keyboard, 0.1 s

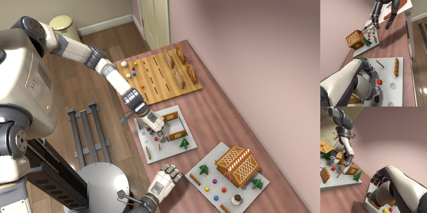R -33 959 360, 38 74 56, 43 -67 60, 30, tips 15 24 124, 21 69 126, 4 69 125, -12 70 122, -27 72 109. L -94 1011 568, -1 100 -1, -85 0 52, 33, tips 15 -23 125, 24 -71 126, 6 -70 125, -10 -41 61, -22 -40 55. Base. Camera 1070, -6 81 59, 100 7 0

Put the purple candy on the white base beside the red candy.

L> a5 r13 w16 x1 ring 0 0 1
